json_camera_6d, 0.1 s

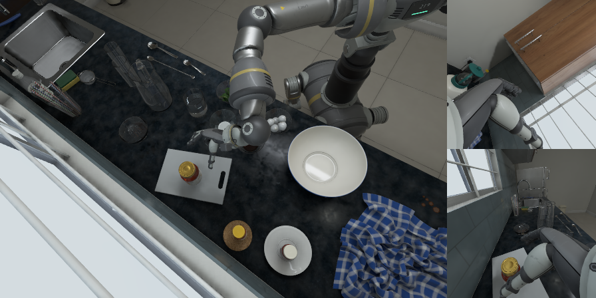R -68 15 716, -45 70 54, -62 -69 37, 81, tips 13 -11 103, 20 89 104, 5 89 105, -9 34 55, -18 33 50. L 480 -162 384, -84 47 -27, -54 -76 37, 81, tips 13 10 103, 18 -89 104, 3 -90 105, -11 -90 102, -24 -88 86. Camera 877, -13 -38 -92
{"right": {"position": [-0.068, 0.015, 0.716], "rotation": [-0.637, 0.170, -0.752, -0.623, -0.689, 0.372], "gripper": 0.081, "thumb": [0.013, -0.011, 0.103], "index": [0.020, 0.089, 0.104], "middle": [0.005, 0.089, 0.105], "ring": [-0.009, 0.034, 0.055], "little": [-0.018, 0.033, 0.050]}, "left": {"position": [0.480, -0.162, 0.384], "rotation": [0.026, -0.458, -0.888, -0.537, -0.756, 0.374], "gripper": 0.081, "thumb": [0.013, 0.010, 0.103], "index": [0.018, -0.089, 0.104], "middle": [0.003, -0.090, 0.105], "ring": [-0.011, -0.090, 0.102], "little": [-0.024, -0.088, 0.086]}}

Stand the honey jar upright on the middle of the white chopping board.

{"done": true}
